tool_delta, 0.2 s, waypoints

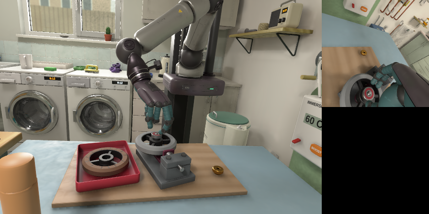R 4 220 551, 1 100 0, 75 -1 -66, 34, tips 15 22 124, 24 71 125, 6 71 125, -10 42 61, -22 40 57. Camera 330, 2 28 96, 100 -7 0

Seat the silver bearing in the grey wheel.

R500500499500500500501t500500500i500500500m500500500r500498503l500500503
